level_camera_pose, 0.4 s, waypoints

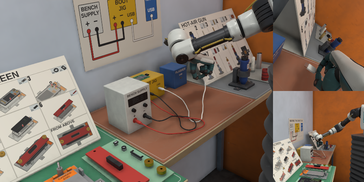R 225 446 1096, 7 100 6, 88 -9 47, 0, tips 17 38 107, 19 53 109, 7 45 63, -10 43 56, -22 42 51. Base. Camera 514, -4 40 92, 100 9 0
R556611524507600506588491547000t500500500i500500500m500500500r500500500l500500500 B500500500

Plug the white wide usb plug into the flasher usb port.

R553616535509599508575488565000t503516490i504485490m500499501
